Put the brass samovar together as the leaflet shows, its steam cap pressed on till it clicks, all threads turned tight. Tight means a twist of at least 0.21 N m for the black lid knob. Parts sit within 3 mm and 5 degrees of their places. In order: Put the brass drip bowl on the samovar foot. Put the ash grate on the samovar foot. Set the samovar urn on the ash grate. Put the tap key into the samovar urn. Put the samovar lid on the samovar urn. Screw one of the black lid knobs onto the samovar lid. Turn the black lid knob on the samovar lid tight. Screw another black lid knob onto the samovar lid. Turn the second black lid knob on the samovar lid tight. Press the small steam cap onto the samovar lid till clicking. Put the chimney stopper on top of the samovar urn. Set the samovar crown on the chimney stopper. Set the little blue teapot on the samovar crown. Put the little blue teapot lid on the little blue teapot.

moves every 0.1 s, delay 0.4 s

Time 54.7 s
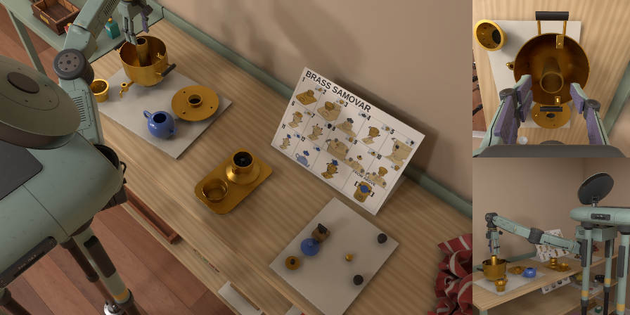C554 R415770577500600500558500581059e385735496

R500519500
R500511500
hold
hold
R500500500500500500460
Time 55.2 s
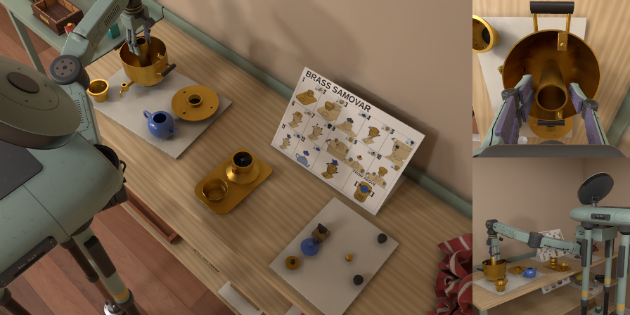C554 R415782577500600500558500581053e382740496

R500500500500500500460
R500500500500500500460
R500500500500500500460
R500500500500500500460
R500500500500500500490
R500500500500500500490
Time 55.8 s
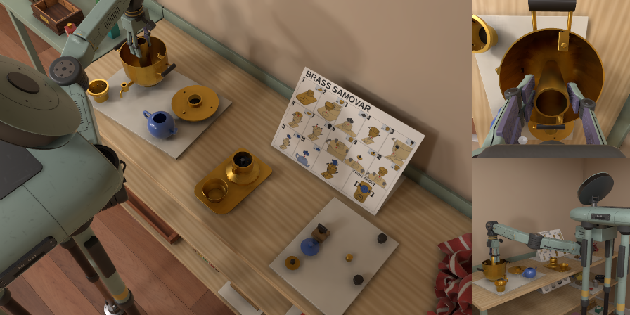C554 R415784577500600500558500581047e381742496

R500500500500500500490
hold
hold
hold
hold
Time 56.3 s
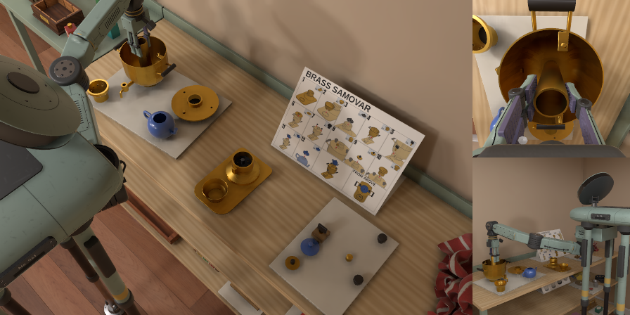C554 R416784577500600500558500581043e381742496

R501490498
R504479495500501500500
R510469487
R517463478
R523467470500501500500
R528473465500502500500
R531478461
R531479460500502499500
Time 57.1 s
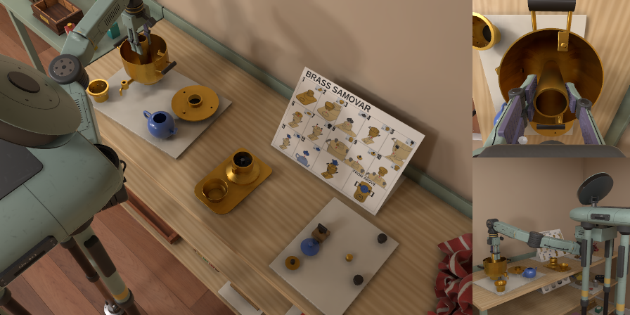C554 R418778575500600500559500581043e381739495

R532481459
R532483460499502500500
R532485460
R532487459500502500500
R532488459
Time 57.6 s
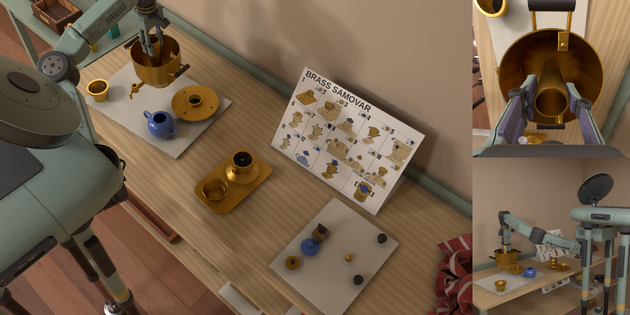C554 R435766555500600501561499579043e376731490

R533489459
R533490459499502500500
R533491458
R532492459500502500500
R533493459
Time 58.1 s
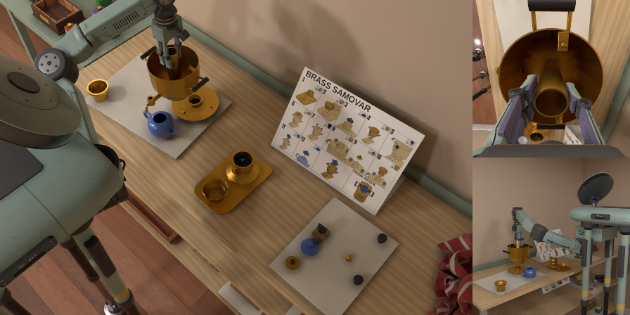C554 R452760534500600501563499578043e379726489

R533494459500502499500
R533495458
R532497460
R533498459499502500500e530497506
R533499459e533504509
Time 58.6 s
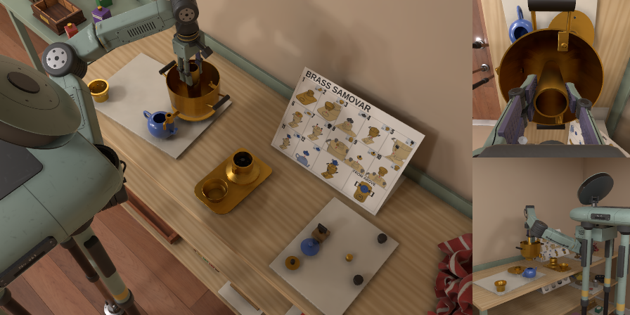C554 R471758513500600501565500576043e388722491

R533501459500502500500
R531503460
R529503462500502500500e534503503
R526503467e533511506
R522504472
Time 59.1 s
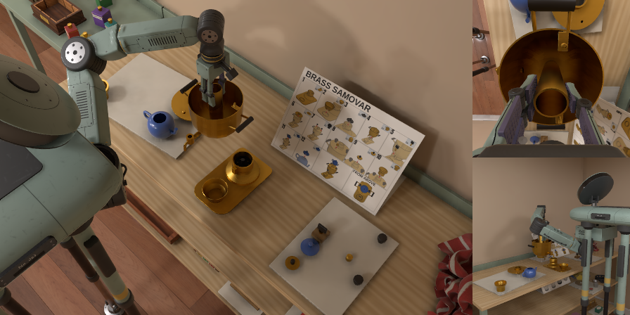C554 R489759492500600500566500575043e403720494

R517503479
R511501485500501500500
R506499492
hold
hold
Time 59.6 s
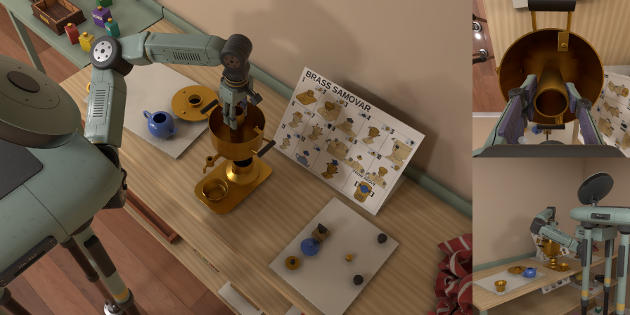C554 R503763475500600501568500573043e417722495

hold
hold
hold
R499499499
R499501499
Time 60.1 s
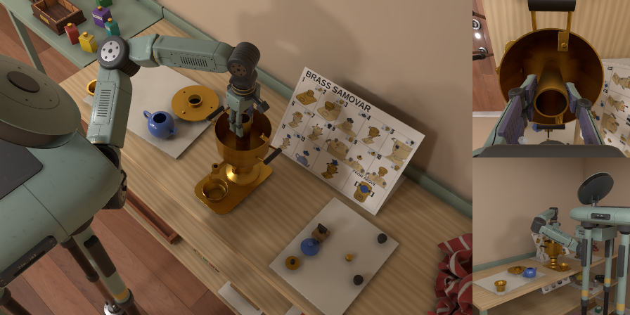C554 R506764471500600501569500573043e421722495

R499502499
R500502499499500500500
R500502500
R499502500
R499502500
R499502499
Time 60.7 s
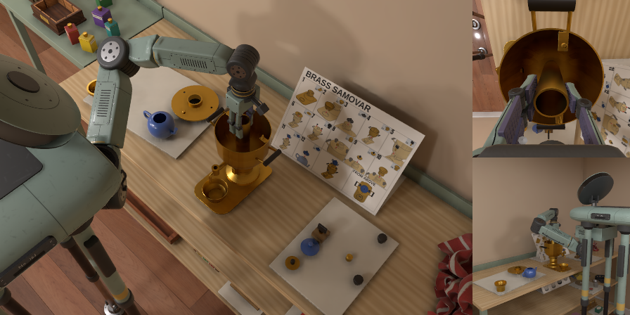C554 R506766471500600501569500573043e421723495

R500502500
R500502500
R500501500
R500501499
R499502499
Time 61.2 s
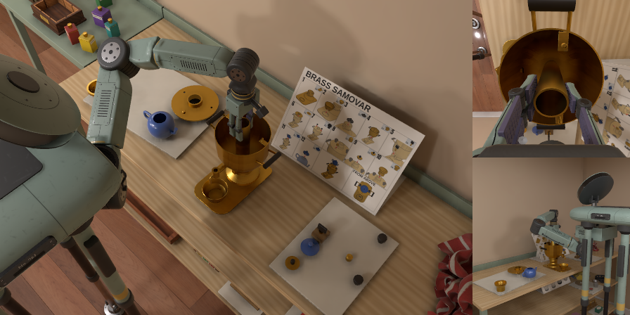C554 R506769471500600500569500573043e421724496

R499502500
hold
hold
R500496500
hold
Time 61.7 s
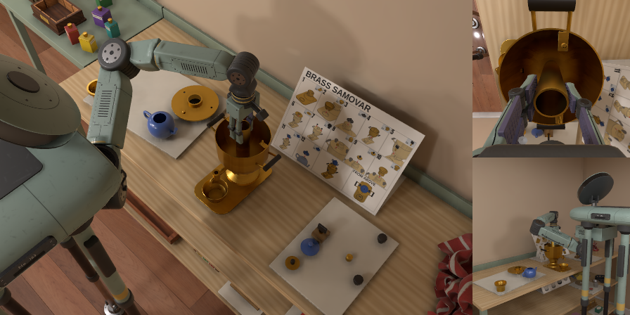C554 R506772471500600500569500573043e420726497

hold
hold
R500500499500500500513
hold
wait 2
R499500501
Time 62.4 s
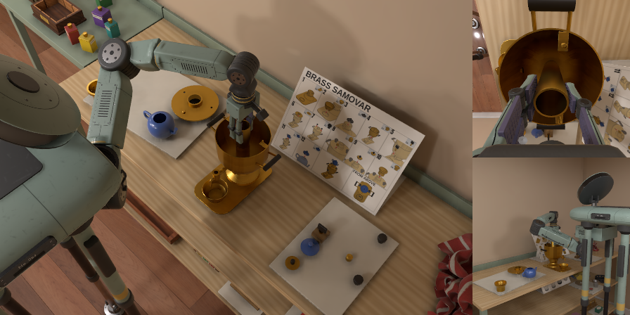C554 R506772471500600500569500573043e421726497

R499494500
R499486500
R500477500
R500470500
R500473500
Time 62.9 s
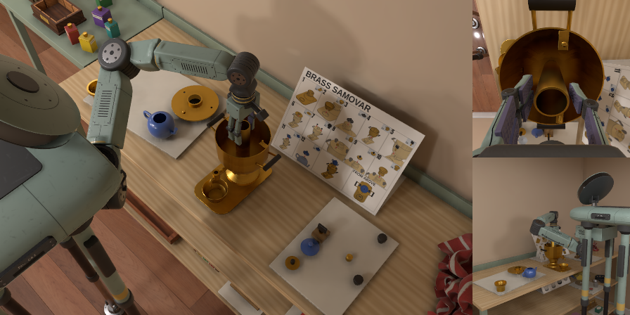C554 R506772471500600500569500573056e421725497

R500480500
R500489500
hold
hold
hold
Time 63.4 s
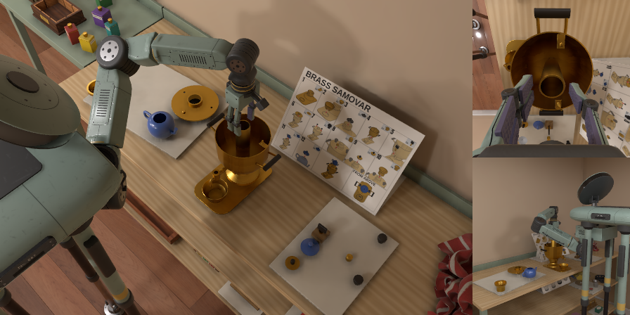C554 R506759471500600500569500573056e421720494

B500499500
B499494500
B497487500
B495479500
B493473499
B492467499
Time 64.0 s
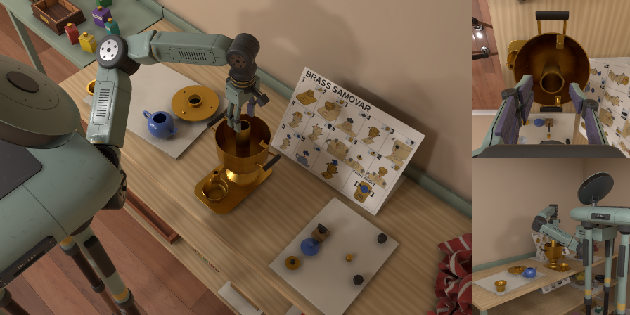C554 R506758471500600500569500573056e422720493

B492463499
B491461500
B491461500
B491462499
B492464499
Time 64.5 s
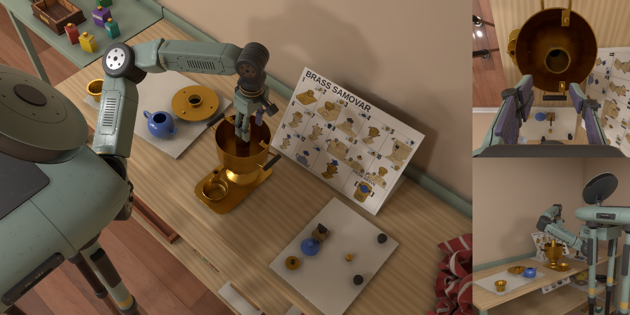C554 R514758459500600500569500573056e431720480

B493468499
B494473500
R500500500 B495480500
B497487500
hold
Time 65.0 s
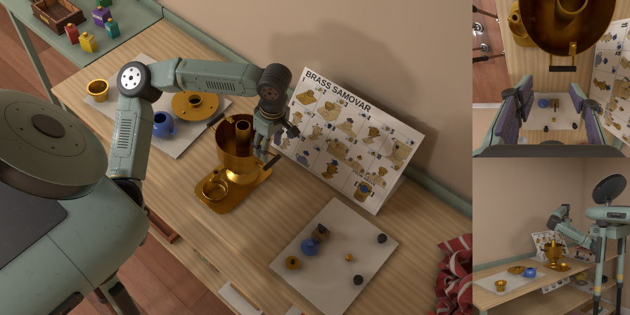C554 R526758442500600500569500572056e443720464

hold
hold
hold
hold
hold
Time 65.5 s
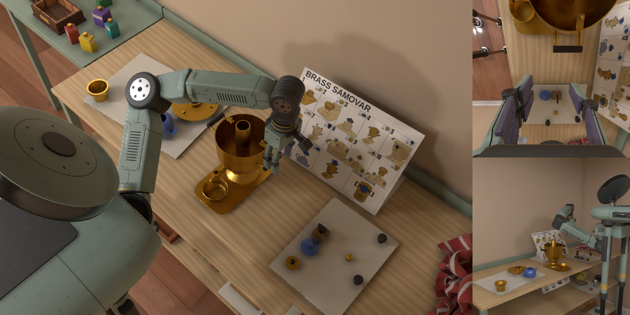C554 R531758435500600500569500572056e446720458

hold
R512504491500500500495
R524510483500500500489
R531521477
R532532476500500500482
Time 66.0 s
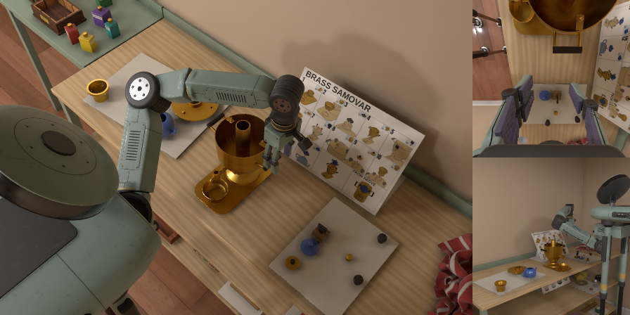C554 R530758436500600500569500572056e446720459

R532539477
R530543479500500499475
R528545480
R527546481500501499478
R526548481
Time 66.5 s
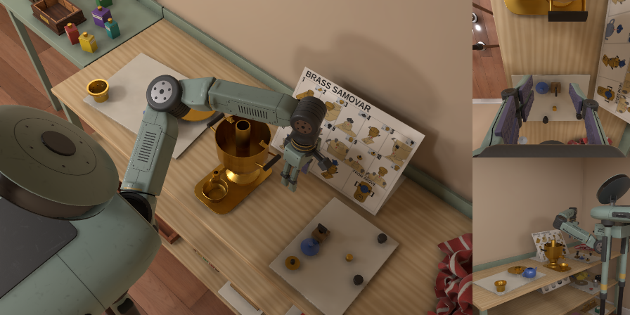C554 R546770425499600500569501572053e463723457

R524546482
R520538485
R515527489
R509515494
hold
